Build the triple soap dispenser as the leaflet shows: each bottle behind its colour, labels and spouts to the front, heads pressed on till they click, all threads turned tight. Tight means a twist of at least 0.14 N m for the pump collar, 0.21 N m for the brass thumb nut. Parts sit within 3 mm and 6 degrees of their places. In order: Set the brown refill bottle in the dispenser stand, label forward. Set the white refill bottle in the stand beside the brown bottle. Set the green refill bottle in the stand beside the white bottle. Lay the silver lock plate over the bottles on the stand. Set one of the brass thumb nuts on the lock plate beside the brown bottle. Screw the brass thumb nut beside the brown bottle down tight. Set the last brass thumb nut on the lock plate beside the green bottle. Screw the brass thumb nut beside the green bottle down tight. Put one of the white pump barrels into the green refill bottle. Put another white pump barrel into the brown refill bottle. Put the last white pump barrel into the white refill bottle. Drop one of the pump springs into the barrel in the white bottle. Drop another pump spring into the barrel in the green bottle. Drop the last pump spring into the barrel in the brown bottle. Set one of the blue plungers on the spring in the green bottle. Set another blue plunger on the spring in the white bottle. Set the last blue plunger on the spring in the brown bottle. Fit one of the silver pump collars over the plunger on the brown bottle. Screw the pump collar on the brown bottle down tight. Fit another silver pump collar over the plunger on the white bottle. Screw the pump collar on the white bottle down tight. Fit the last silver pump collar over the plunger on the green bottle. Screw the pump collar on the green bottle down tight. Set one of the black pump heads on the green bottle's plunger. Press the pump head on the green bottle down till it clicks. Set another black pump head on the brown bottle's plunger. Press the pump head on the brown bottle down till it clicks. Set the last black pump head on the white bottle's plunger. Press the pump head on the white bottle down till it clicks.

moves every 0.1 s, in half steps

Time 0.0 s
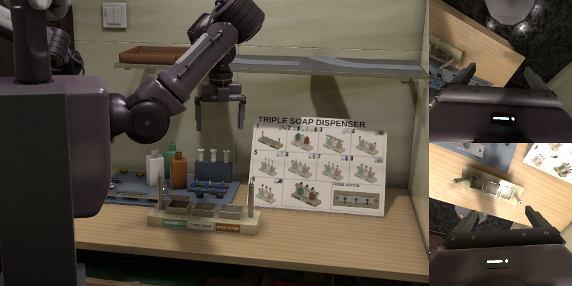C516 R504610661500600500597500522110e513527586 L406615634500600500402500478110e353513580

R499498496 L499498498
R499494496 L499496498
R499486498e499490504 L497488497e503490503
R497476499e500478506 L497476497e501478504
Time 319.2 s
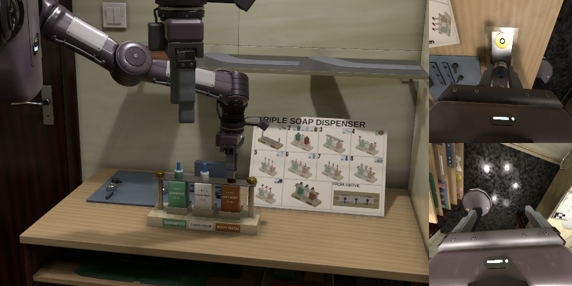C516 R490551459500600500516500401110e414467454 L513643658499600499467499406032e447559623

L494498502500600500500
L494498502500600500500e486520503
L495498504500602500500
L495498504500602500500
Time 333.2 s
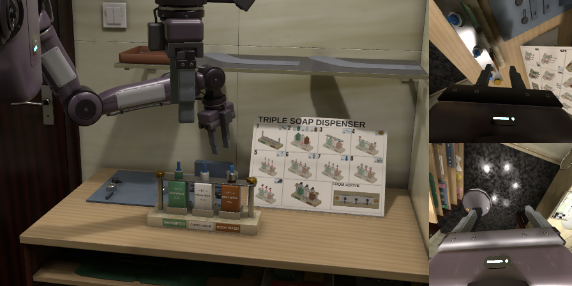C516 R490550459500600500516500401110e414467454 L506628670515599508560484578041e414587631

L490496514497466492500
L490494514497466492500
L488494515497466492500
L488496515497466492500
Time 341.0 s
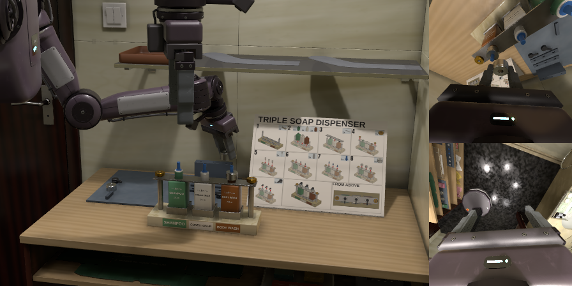C516 R488551459499600500516500401110e412467455 L510630662526594522438499579032e416586621

L491496503499500498500 B469512500
B468513500
B477509500
hold
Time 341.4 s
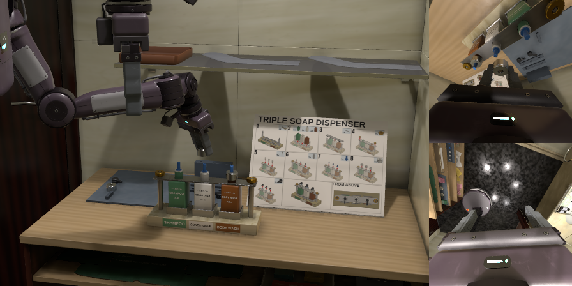C516 R471549463501600500516500401110e398467457 L493628666529593522438500579032e402587623

hold
hold
hold
hold
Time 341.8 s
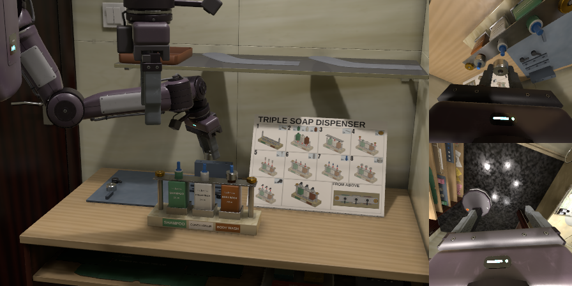C516 R478552461498600500516501401110e401467458 L499631665526594522438499579032e404586623

hold
hold
hold
hold
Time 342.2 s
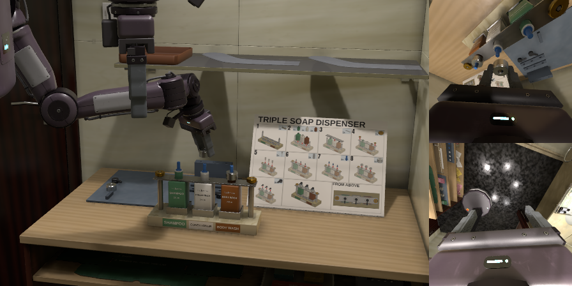C516 R474550462500600500516500401110e399467457 L496629665528594522438500579032e403586623

hold
R503500501 L498516490
L491528480498500501500
R488494502 L488532485
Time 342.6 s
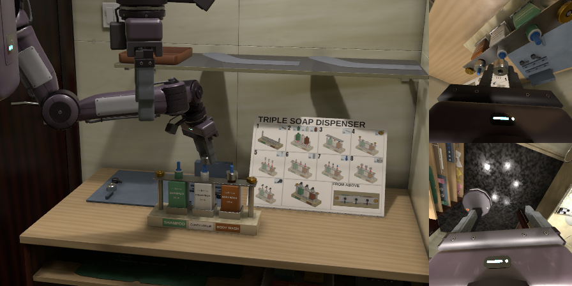C516 R476550462499600500516500401110e400467457 L497634662527594521439500579032e403587621

L492530495
L497526499
L500522500500502500500
L501516502500516500500
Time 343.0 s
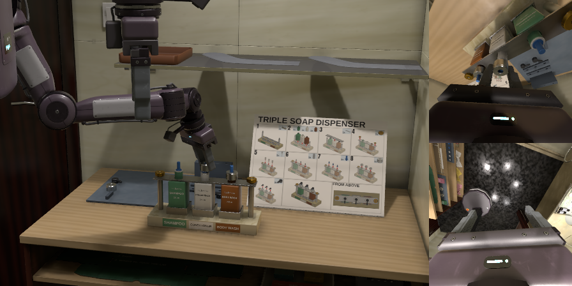C516 R475550462500600500516500401110e400467457 L496638662528594521440500580032e402587618

L498518501500530500500
L498522501498536501500
L497524499498536501500
L497524499498536501500
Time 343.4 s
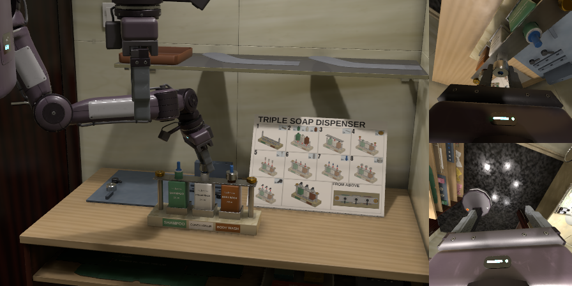C516 R475550462500600500516500401110e400467458 L497640661533594514463499593032e400588617

L497520499499534503500
L496520499499522503500
hold
hold
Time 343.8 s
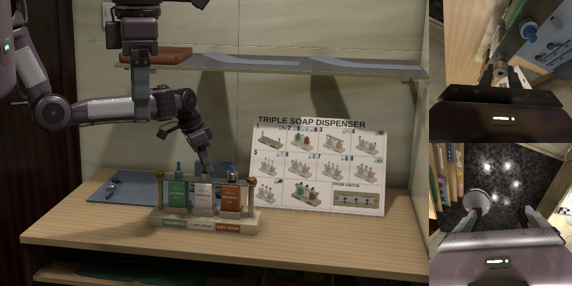C516 R475550462500600500516500401110e400467458 L497640661534594509475499597032e399588617

hold
L496504499
L496488499
L496472501
